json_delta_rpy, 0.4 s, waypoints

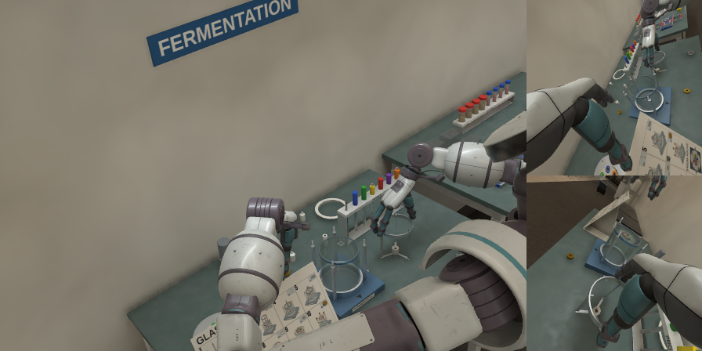R 625 -262 139, 0 0 -100, 18 98 0, 119, tips 21 -15 151, 30 131 153, 6 131 154. L 609 211 329, 1 1 -100, -67 74 0, 119, tips 21 14 152, 30 -130 154, 6 -130 154. Base. Camera -360 892 1378, 70 -46 -55, -61 -79 -12

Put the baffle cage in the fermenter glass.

{"right": {"position": {"x": 0.0, "y": -0.3, "z": -0.4}, "rotation": {"roll": -0.6, "pitch": -0.2, "yaw": 0.5}, "grip": 0.81, "thumb": {"thumb_x": 0.8, "thumb_y": 22.2, "thumb_z": 5.5}, "index": {"index_x": -0.1, "index_y": -17.1, "index_z": 4.1}, "middle": {"middle_x": 0.0, "middle_y": -11.8, "middle_z": 0.8}}, "left": {"position": {"x": 0.5, "y": 0.1, "z": -0.3}}, "base": {"forward": -0.1, "left": -0.4, "turn_left": 0.0}}
